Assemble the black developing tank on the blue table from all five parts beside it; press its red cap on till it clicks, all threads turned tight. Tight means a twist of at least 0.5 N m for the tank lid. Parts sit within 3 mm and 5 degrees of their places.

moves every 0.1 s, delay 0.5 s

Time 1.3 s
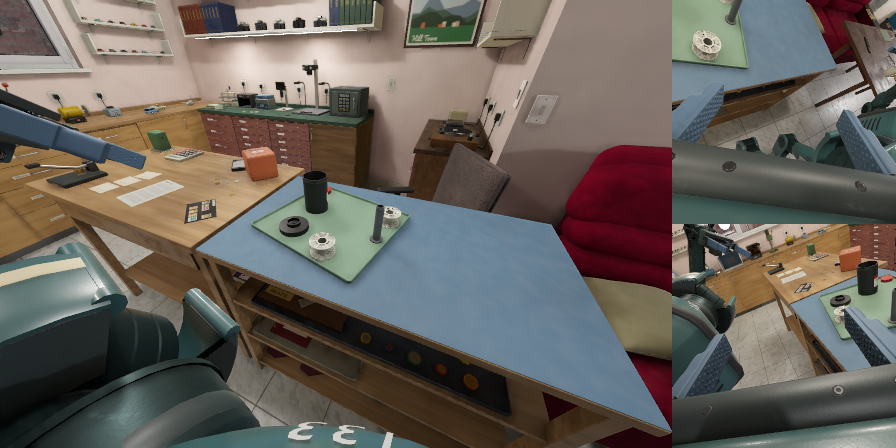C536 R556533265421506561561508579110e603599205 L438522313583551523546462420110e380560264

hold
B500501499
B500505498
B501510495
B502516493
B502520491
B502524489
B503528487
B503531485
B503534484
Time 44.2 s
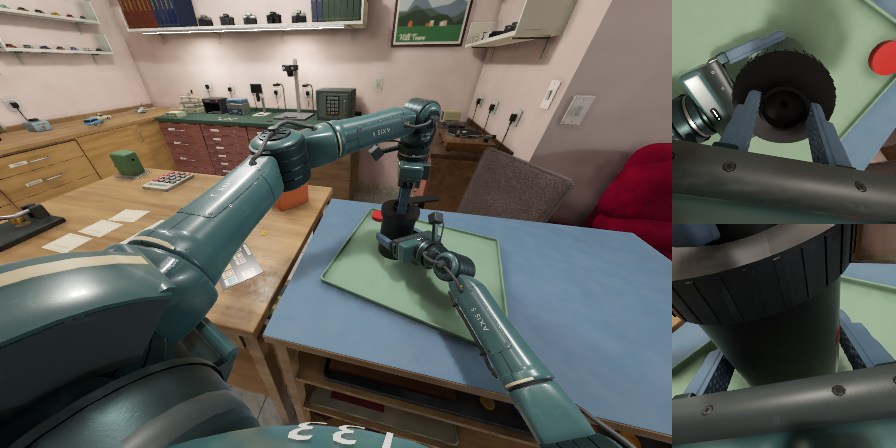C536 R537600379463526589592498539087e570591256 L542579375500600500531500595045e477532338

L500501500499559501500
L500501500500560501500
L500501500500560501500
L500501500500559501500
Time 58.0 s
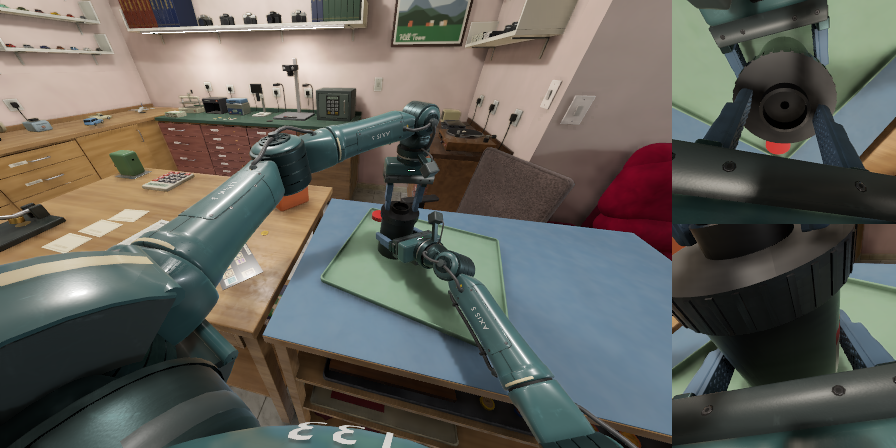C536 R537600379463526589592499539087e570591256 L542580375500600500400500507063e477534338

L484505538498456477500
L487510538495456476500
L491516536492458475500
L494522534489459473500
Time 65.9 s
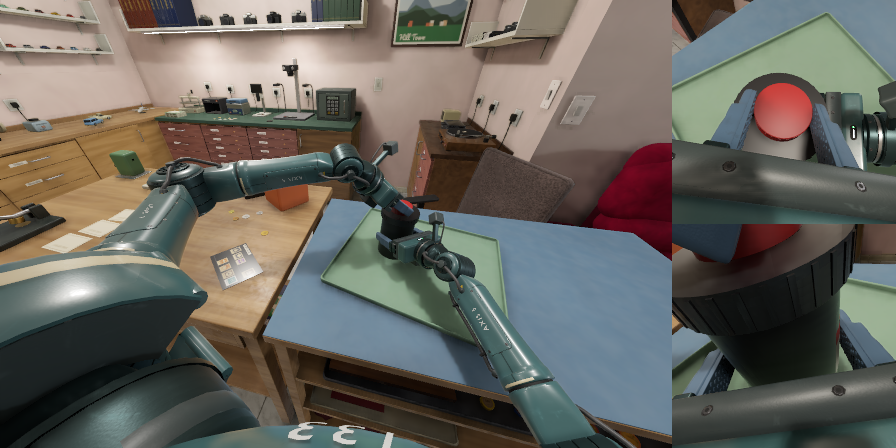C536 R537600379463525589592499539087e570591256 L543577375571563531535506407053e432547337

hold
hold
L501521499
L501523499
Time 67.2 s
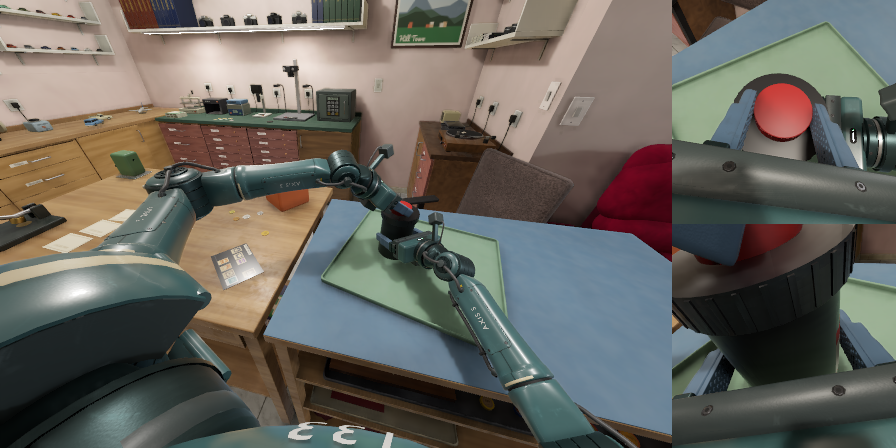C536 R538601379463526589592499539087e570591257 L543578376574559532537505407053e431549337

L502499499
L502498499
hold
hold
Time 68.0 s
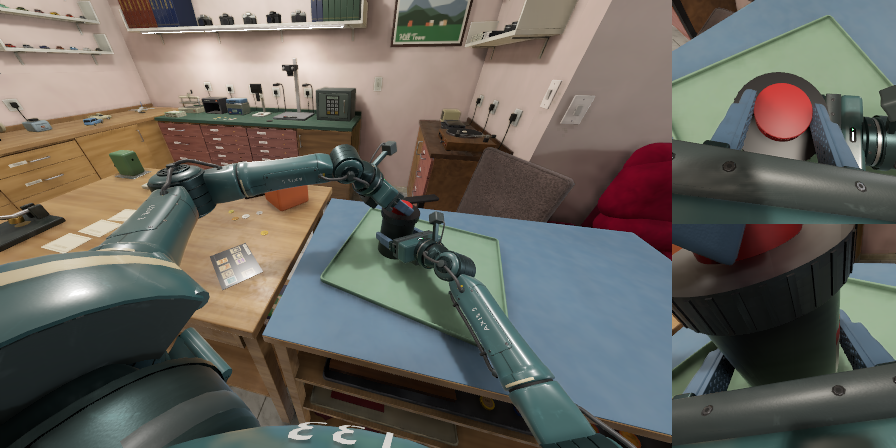C536 R537600379463525589592500539087e569591255 L543577376571563531537504407053e432547337

R501500499500500499500 L499499500
R504498492 L498492500
R507496483 L495483498e495491499
R511491472 L488473495e489487497
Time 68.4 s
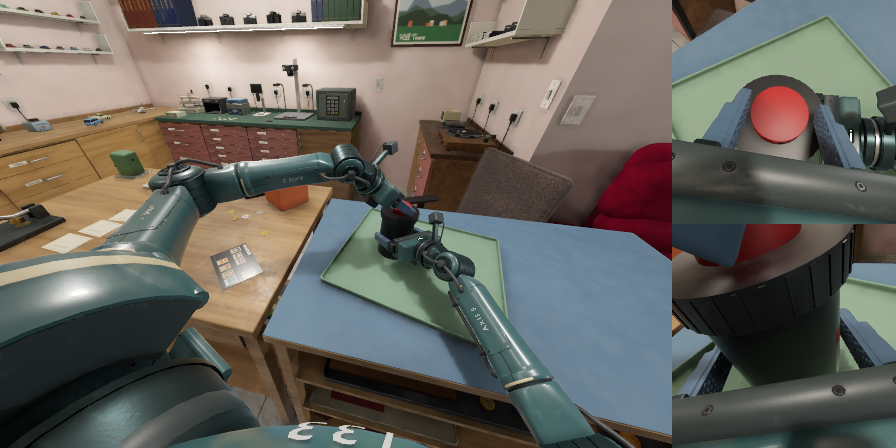C536 R537600379463525589592499539104e569591256 L544577375571563531536504407070e432547337

R514486465 L481467492
R514482463 L476465489
R513481466500499500500 L475469489
R510483474 L480477492
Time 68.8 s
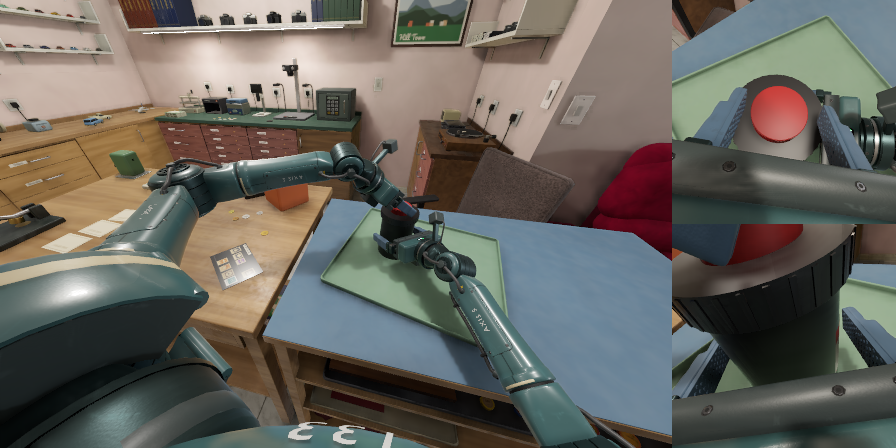C536 R538600377463526589592498539106e570592254 L543575375571563531537504407070e432547337

R506488483 L487485494
R503494492 L493493497
hold
R500500500
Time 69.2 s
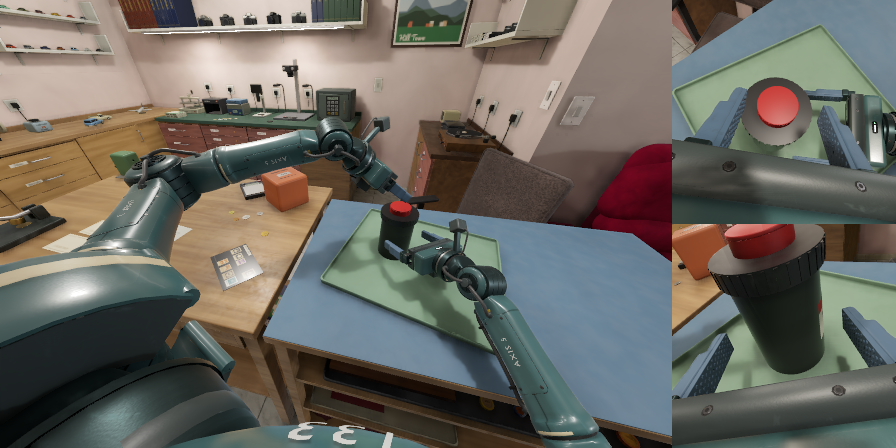C536 R544594362463526589592499538106e579601241 L534561371571563531537504407070e423541334

hold
hold
hold
L500500501
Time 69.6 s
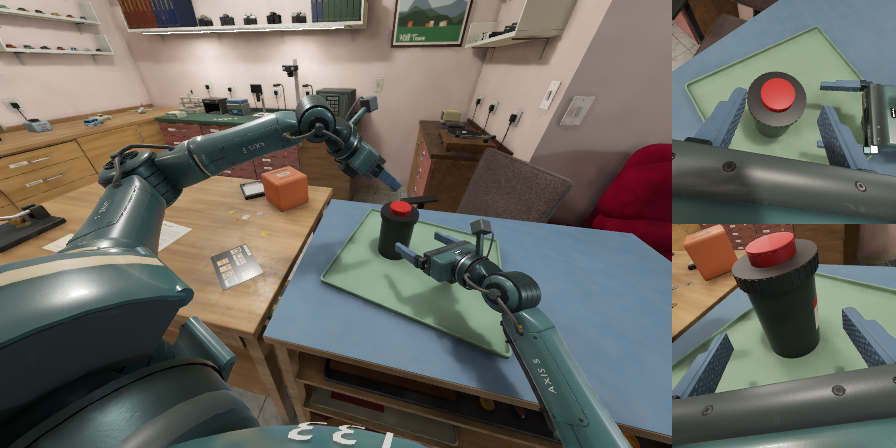C536 R547589356463526589592499539106e581602238 L529555369571563531537504407070e420540333

hold
hold
hold
hold
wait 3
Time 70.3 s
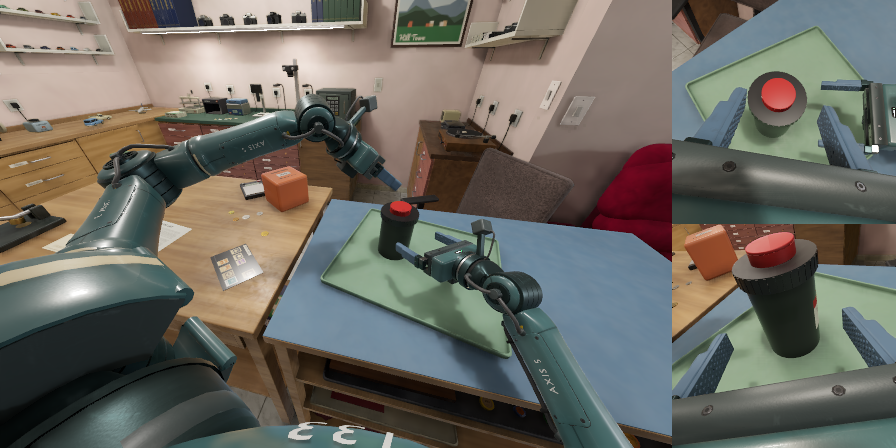C536 R547589355463526589592499539106e581602238 L529555369571563531537504407070e420540333

hold
hold
hold
hold
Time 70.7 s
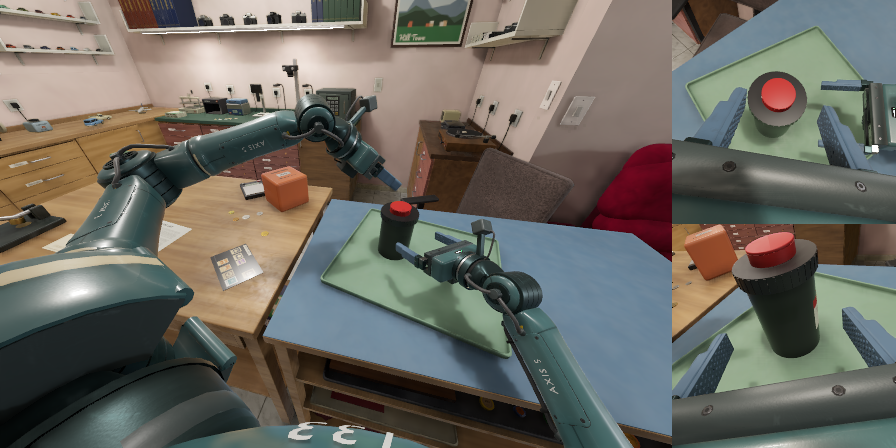C536 R547589355463526589592499539106e581602238 L529555369571563531537504407070e420540333

hold
hold
hold
hold
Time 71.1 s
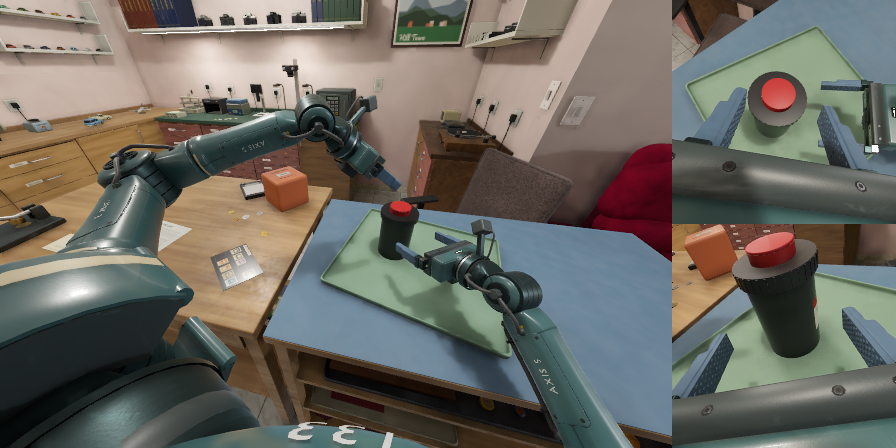C536 R547589355463526589592499539106e581602238 L529555369571563531537504407070e420540333

done
